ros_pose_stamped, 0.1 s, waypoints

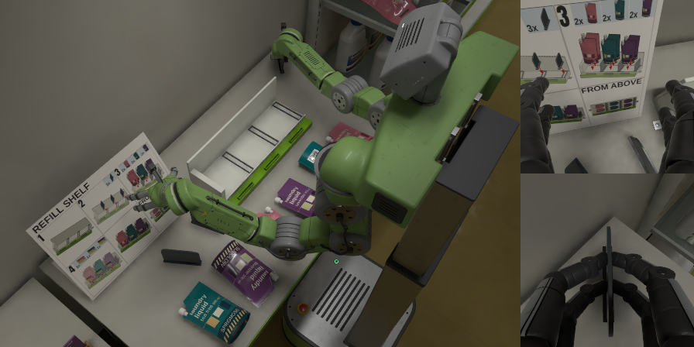R 702 -470 872, 45 -47 -76, -73 -68 -1, 0, tips 19 -4 145, 18 9 146, -18 8 146, -18 -5 145. L 580 333 1005, 69 -16 -71, -23 -97 0, 126, tips 18 74 147, 18 -74 147, -18 -74 147, -18 74 147. Base. Camera -117 758 2195, 34 -45 -83, -80 -60 0
right_pose: {position: {x: 0.7019, y: -0.4696, z: 0.8723}, orientation: {x: 0.861, y: -0.374, z: 0.317, w: 0.135}}
right_gripper: {position: 0.0000}
right_thumb: {thumb_x: 0.0185, thumb_y: -0.0041, thumb_z: 0.1454}
right_index: {index_x: 0.0184, index_y: 0.0088, index_z: 0.1457}
right_middle: {middle_x: -0.0184, middle_y: 0.0079, middle_z: 0.1455}
right_ring: {ring_x: -0.0184, ring_y: -0.0051, ring_z: 0.1449}
left_pose: {position: {x: 0.5804, y: 0.3331, z: 1.0053}, orientation: {x: 0.918, y: -0.109, z: 0.379, w: 0.044}}
left_gripper: {position: 0.1261}
left_thumb: {thumb_x: 0.0184, thumb_y: 0.0740, thumb_z: 0.1466}
left_index: {index_x: 0.0184, index_y: -0.0740, index_z: 0.1466}
left_middle: {middle_x: -0.0184, middle_y: -0.0740, middle_z: 0.1466}
left_ring: {ring_x: -0.0184, ring_y: 0.0740, ring_z: 0.1466}
base: {forward: 0.0000, left: 0.0000, turn_left: 0.000}

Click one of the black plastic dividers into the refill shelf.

right_pose: {position: {x: 0.7018, y: -0.4700, z: 0.8893}, orientation: {x: 0.861, y: -0.374, z: 0.317, w: 0.135}}
right_thumb: {thumb_x: 0.0184, thumb_y: 0.0275, thumb_z: 0.1231}
right_index: {index_x: 0.0184, index_y: -0.0349, index_z: 0.1112}
right_middle: {middle_x: -0.0184, middle_y: -0.0352, middle_z: 0.1112}
right_ring: {ring_x: -0.0184, ring_y: 0.0358, ring_z: 0.1110}
left_pose: {position: {x: 0.5808, y: 0.3335, z: 1.0055}, orientation: {x: 0.918, y: -0.109, z: 0.378, w: 0.046}}
left_index: {index_x: 0.0184, index_y: -0.0741, index_z: 0.1465}
left_middle: {middle_x: -0.0184, middle_y: -0.0741, middle_z: 0.1465}
left_ring: {ring_x: -0.0184, ring_y: 0.0741, ring_z: 0.1465}
base: {forward: -0.0002, left: -0.0001, turn_left: 0.000}
